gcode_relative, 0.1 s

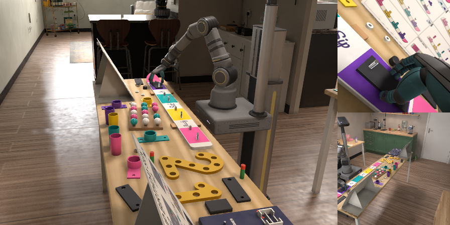R 334 -333 26, 2 0 -100, 100 -2 2, 37, tips 12 14 105, 18 64 105, 3 64 105. Base. Camera 757 1522 589, -24 -90 -36, -97 25 2

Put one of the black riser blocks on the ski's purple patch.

G91 G1 X0.3 Y0.8 Z0.9 A0.0 B0.0 C0.5 S22.2
M100 (thumb) -1.0 -8.0 2.0
M100 (index) 1.0 5.0 1.0
M100 (middle) 0.0 3.0 1.0
